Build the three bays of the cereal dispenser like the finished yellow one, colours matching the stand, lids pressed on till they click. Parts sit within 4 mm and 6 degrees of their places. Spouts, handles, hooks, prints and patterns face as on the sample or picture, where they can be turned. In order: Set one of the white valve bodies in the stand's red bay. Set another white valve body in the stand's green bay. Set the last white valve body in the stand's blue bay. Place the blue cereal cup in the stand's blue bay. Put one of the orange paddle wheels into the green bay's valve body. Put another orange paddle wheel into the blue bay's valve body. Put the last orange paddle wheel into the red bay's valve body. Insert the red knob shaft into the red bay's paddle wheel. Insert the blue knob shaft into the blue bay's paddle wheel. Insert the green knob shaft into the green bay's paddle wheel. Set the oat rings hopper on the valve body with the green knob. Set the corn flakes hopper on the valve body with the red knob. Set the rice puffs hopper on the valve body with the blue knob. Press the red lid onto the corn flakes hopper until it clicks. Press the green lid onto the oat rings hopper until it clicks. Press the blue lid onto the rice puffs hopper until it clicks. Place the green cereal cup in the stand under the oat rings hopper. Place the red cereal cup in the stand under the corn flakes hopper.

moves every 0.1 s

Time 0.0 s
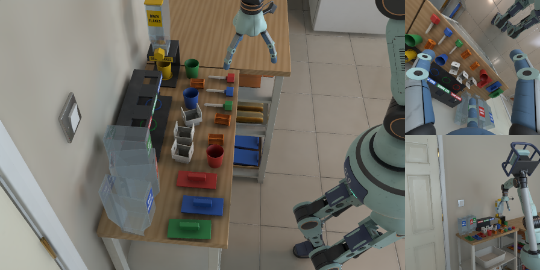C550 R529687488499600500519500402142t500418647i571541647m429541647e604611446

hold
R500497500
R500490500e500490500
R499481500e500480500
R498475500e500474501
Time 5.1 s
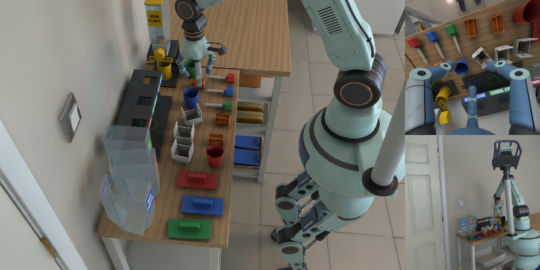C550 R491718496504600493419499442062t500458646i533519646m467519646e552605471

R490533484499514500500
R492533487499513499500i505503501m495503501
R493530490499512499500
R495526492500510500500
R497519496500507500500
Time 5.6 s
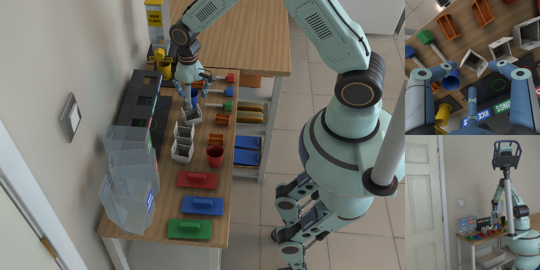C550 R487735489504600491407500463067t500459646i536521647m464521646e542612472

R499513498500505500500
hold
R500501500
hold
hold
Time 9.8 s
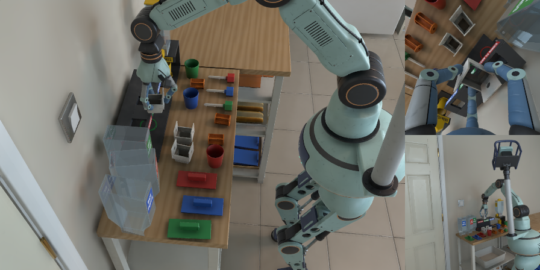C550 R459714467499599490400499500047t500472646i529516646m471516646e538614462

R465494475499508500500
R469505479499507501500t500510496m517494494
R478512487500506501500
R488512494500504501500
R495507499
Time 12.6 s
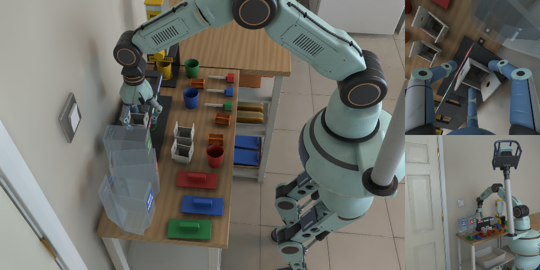C550 R448725458498600492401498510068t500458647i536521646m463521646e527626458

R502472500
R506468499
R518472497501501500500
R535481493503503499500
R545496490505505498500
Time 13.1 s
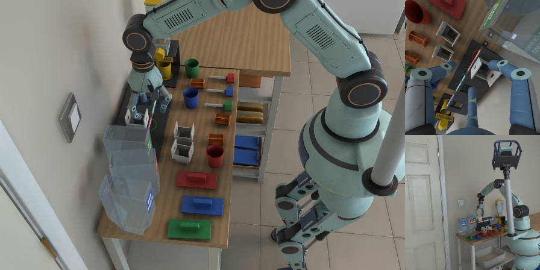C550 R456712457497600494401498512068t500458647i536521646m463521646e537614456

R547512489506506498500
R543527487507506498500
R535536486507506498500
R526540486506505498500
R518542488505504498500
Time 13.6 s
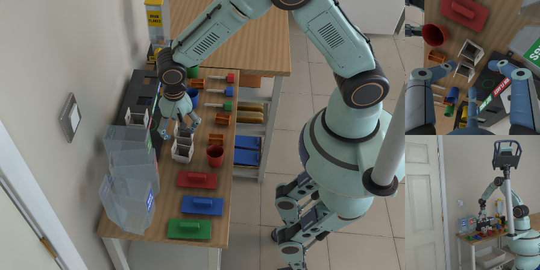C550 R478729450501600507403499524068t500458647i536521646m463521646e543608451

R511536492503503499500
R505527496502502499500
R502516499
R501507500
hold
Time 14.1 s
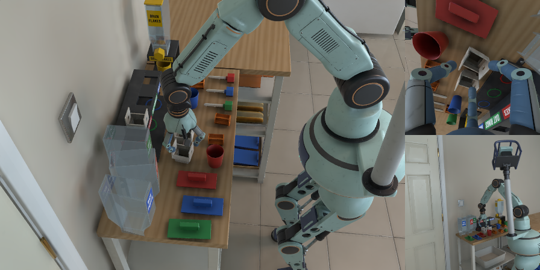C550 R480740448502599510404499526068t500458647i536521646m463521646e538613448

hold
hold
R499509499500501500500
R499520499
R500525499
R500524500
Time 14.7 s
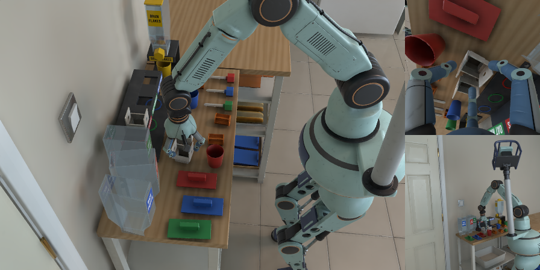C550 R480747448502599510404500527068t500458647i536521646m463521646e534617448

R500519500
R500514500500500501500
R500507500
hold
hold
Rt500506500i495497500m505497500
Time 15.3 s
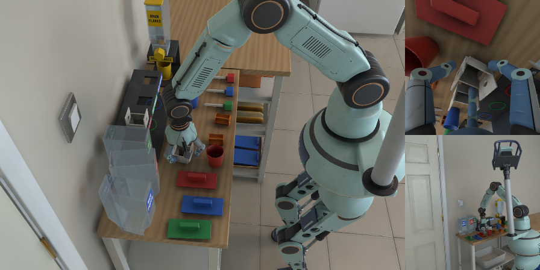C550 R480753448502600510404499527068t500458647i536521646m463521646e531621447

Rt500512500i490494500m510494500
Rt500502500i499499500m501500500
Rt500505499i494496499m507497499
Rt500508497i488493496m512493496
Rt500514496i482490494m518490494
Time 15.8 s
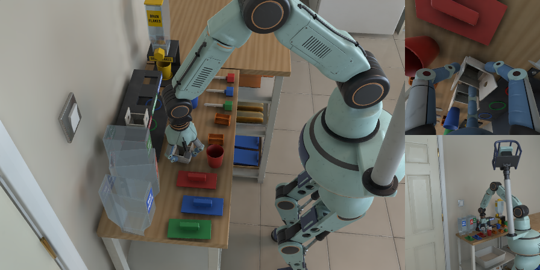C550 R480753448502600510404499527052t500466646i530517646m470517646e531621447

R500499500
R500490500
R499480501500499500500
R496468507500498500500
R493461513500497500500m517492495
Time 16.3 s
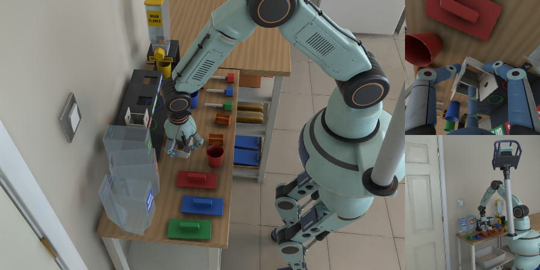C550 R479745449501600510403499526050t500468646i529516646m470516646e535616448

R489459519500496500500
R486460524500496499500
R483462528500495499500
R481465531500495500500i483493494
R478469532501495500500
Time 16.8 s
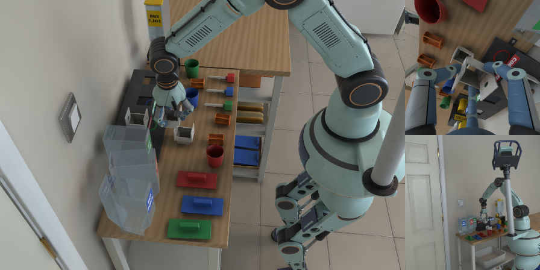C550 R471723462501600509402499517050t500468646i530515646m471516646e541610455

R475471534501496500500
R471478533500497500500
R468486531500497500500
R467498526
R469507521
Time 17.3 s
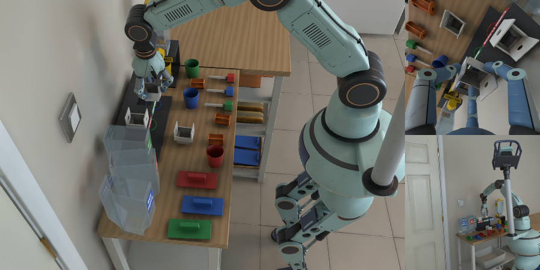C550 R457713478500600509401499511050t500468646i529516646m471516646e534617462

R478512513i483494494m517492494
R488512506
R495507501
hold
R500500500
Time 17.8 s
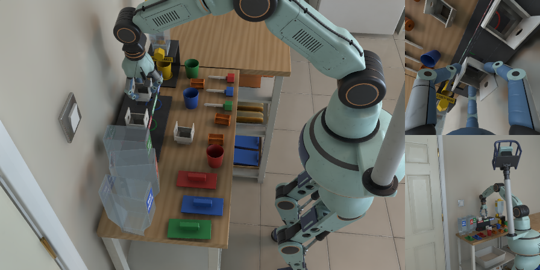C550 R449718483500600510401499511050t500469646i529516646m470516646e529625464

hold
R501501500
R501506499499500501500
R502511499498500502500
R502515500
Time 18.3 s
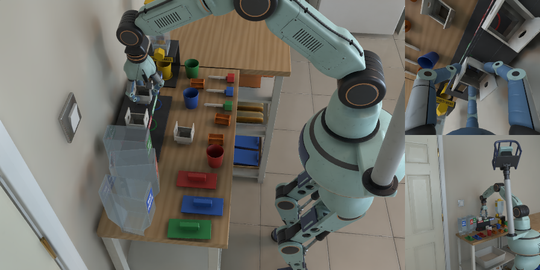C550 R449721483499600508401498511050t500469646i529516646m470516646e529624464

R500516500i482494494m518493494
R500514500
R500510500
R500505500
R500502500
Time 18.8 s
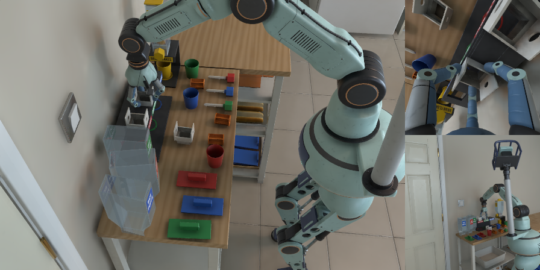C550 R449726483499600508401498512050t500469646i529516646m470517646e527626465

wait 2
Rt500505499i491497498m509497498
Rt500499500i499500500m501500500
Rt500498500i502501500m498501500
Rt500496500i503502500m497502500
Rt500492500i506504500m494504500
Rt500492501i506504500
Ri504503500m497502500
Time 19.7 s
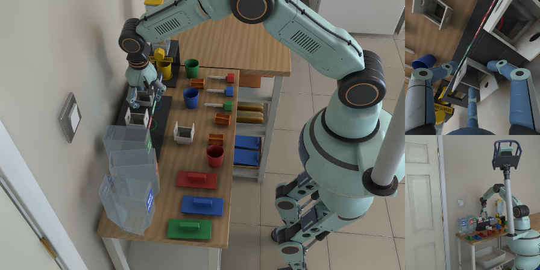C550 R449727483499600508401498512066t500460646i536520646m464521647e527626465

hold
R500493500t500499500
R500482500
R502472499
R506468497
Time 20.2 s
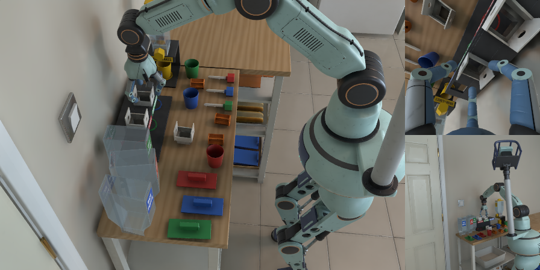C550 R450718483498600508401497512068t500458647i536521646m464521647e529623464

R515473492
R528484485498501499500
R538498481497502499500
R542515480497502500500
R539528481497502500500
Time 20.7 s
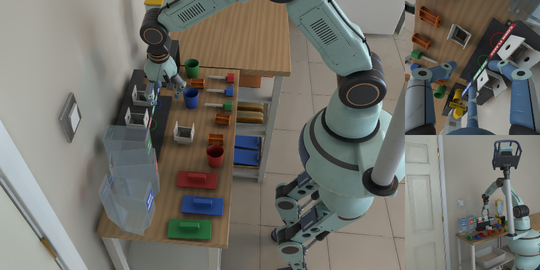C550 R468717474498600505401498514068t500458647i536521646m464521647e541610461

R535536484497502499500
R530541487497502499500
R523540489497502499500
R516535492
R508526496499500500500
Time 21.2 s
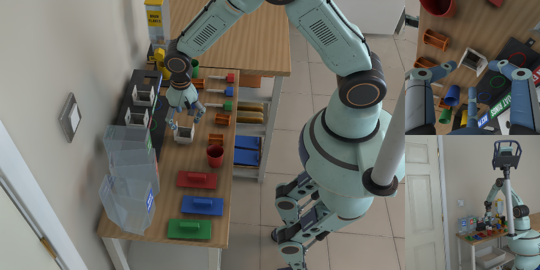C550 R480736468500600501401499517068t500458647i536521646m464521647e541611460

R503515499
R501506500
hold
hold
hold
R500510501
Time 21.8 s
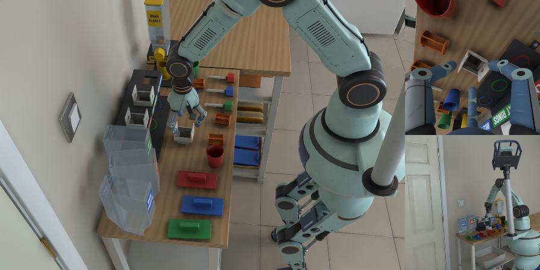C550 R481740467499600500401499517068t500458647i536521646m464521647e539613460

R500520501499501500500
R499525500
R499524500
R500520500
R500514500
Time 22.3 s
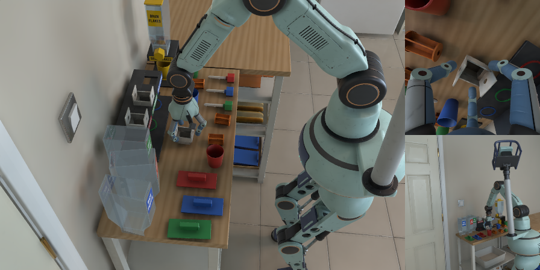C550 R481752468500600499402500518068t500458647i536521646m464521647e532619461

R500507500
R500502500
hold
hold
Rt500512500i490494500m510494500
hold
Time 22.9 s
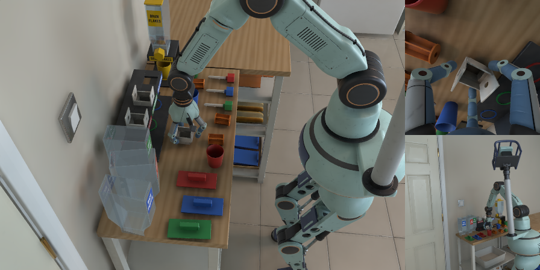C550 R481754468499600499402499518064t500461647i535520646m465520647e531620461

Rt500504500i497498500m503498500
Rt500502499i495497499m505497499
Rt500507497i488494496m512494496
Rt500513496i483491494m517491494
R500494500
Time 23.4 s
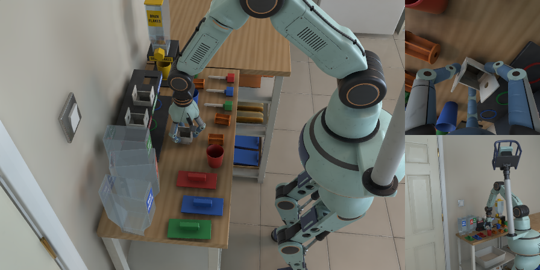C550 R481754468499600499402499518050t500468646i530517646m471516646e531620461

R500485500t500510497
R499474505500499500500m516492494
R496465514
R492460522500499500500
R490461529500499500500
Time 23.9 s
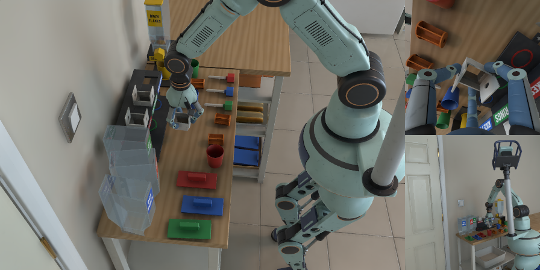C550 R479738473499600499401499517049t500469646i530516646m471516646e539613463

R487463533500499500500
R486465535500498499500
R483468536
R480470537500499500500
R475475536500498500500
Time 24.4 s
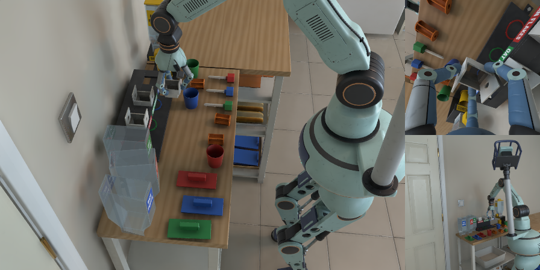C550 R471719492499600499401500514049t500469646i530516646m471516646e542612470

R470481534501498500500
R466491531501499500500
R465500526
R472508517
R482511509501499501500
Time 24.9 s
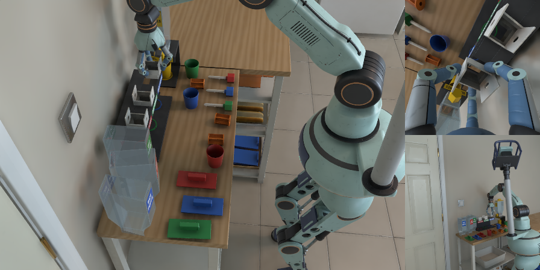C550 R455715507500600499401500512049t500469646i530516646m471516646e531626478

R491510504
hold
hold
hold
Ri484493495
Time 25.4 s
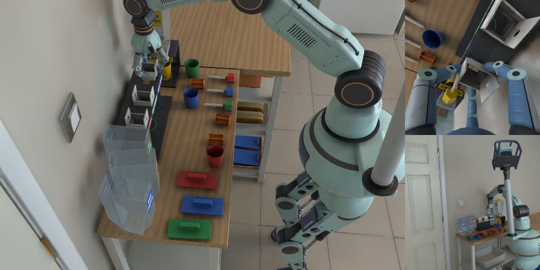C550 R452718509499600500401499511049t500469646i530516646m471516646e529629479

R500501500
R500506499
R500511499499500501500
R500515499
R501516500
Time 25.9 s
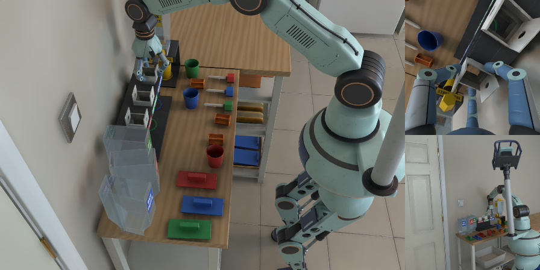C550 R452723508498600499401499511049t500469646i530516646m471516646e528630479

R500514500
R500511500
R500506500
hold
Ri483494495m516493495
hold
Rt500507498i487495496m512495496
Rt500502499i496498499m504498499
Rt500499500i501500500m499500500
Rt500497500i503501500m498501500
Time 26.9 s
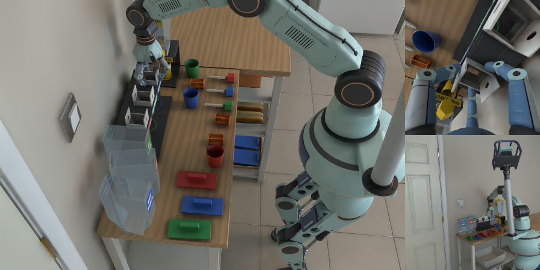C550 R452727508498600499401499511052t500468646i530517646m470516646e527632480

Rt500495500i504503500m496503500
Rt500491500i506505500m494505500
Ri504503500m495504500
Rm497502500
R500498500
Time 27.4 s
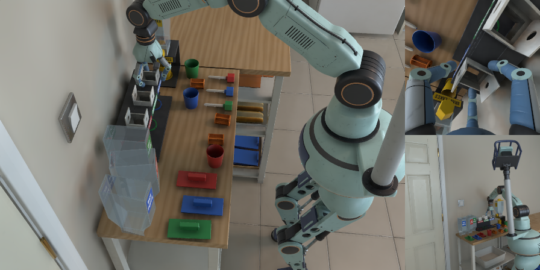C550 R452727508498600499401499511067t500458646i536521646m464521646e527632480

R500488500
R500478500t500500501
R501472500502499501500
R504471500505499503500
R511472499509498507500
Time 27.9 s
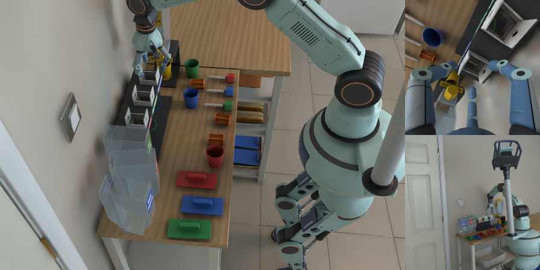C550 R452716508496600502401496510067t500458647i536521646m464521646e531625477

R519473499513496509500
R526476500514494510500
R531482501513493510500
R536489502512493511500
R540495503512492511500
